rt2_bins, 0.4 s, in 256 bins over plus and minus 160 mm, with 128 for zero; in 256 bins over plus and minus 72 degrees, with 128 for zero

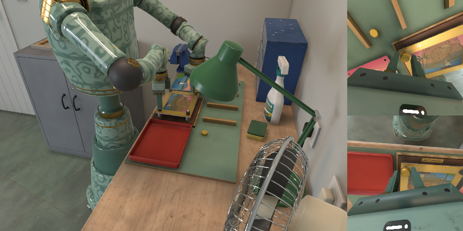R 280 -82 968, -1 0 -100, -29 96 1, 32. L 400 91 967, 1 -1 -100, -59 -81 1, 32. Base. Camera 584 -968 1534, -22 80 -56, 97 26 -1

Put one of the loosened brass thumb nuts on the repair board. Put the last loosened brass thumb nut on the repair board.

0 128 128 128 127 127 37 180 127 128 128 129 127 36 180 128 128 128
